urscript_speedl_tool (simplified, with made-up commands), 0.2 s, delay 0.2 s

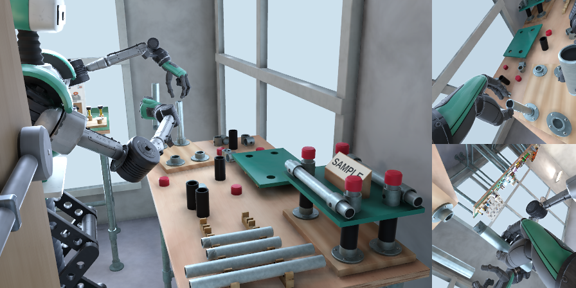R -240 360 1532, 13 2 99, -99 3 13, 18, tips 15 31 124, 21 63 125, 3 64 124, -12 64 121, -27 60 109. L -168 333 1660, -1 100 0, -95 -1 32, 28, tips 18 -26 124, 24 -69 126, 6 -69 125, -9 -40 61, -21 -40 55. Base. Camera 566, -1 32 95, 100 3 0

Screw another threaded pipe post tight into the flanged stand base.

right: speedl(in_tool([0.000, 0.000, 0.000, 0.00, 0.00, 0.00]), a=5)
right: rq_move(247)
right: set_thumb([0.000, 0.000, 0.000])
right: set_index([0.000, 0.000, 0.000])
right: set_middle([0.000, 0.000, 0.000])
right: set_ring([0.000, 0.000, 0.000])
right: set_little([0.000, 0.000, 0.000])
left: speedl(in_tool([0.121, 0.109, -0.122, -0.08, 0.08, -0.66]), a=5)
left: rq_move(139)
left: set_thumb([-0.005, 0.002, 0.000])
left: set_index([0.000, 0.000, 0.000])
left: set_middle([0.000, 0.000, 0.000])
left: set_ring([0.000, 0.000, 0.005])
left: set_little([-0.001, 0.000, 0.006])
set_base([0.000, 0.000, 0.00])
